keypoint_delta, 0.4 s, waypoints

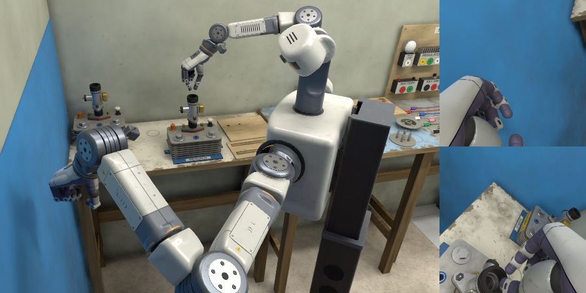R -84 610 1444, 0 100 0, -96 0 -29, 0, tips 15 37 124, 16 57 126, 6 44 74, -10 40 66, -21 39 59. L -286 586 705, 0 100 0, 87 0 -50, 11, tips 17 -28 107, 17 -66 108, 6 -43 74, -10 -40 66, -21 -39 60. Base. Camera 879, 2 52 86, 100 -3 0

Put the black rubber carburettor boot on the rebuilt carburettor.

R524466500540499512460499487t500468500i499530500m500500500r500500500l500500500 L500500500529501483471501517t498524517i498479516m500500500r499500500l500500500
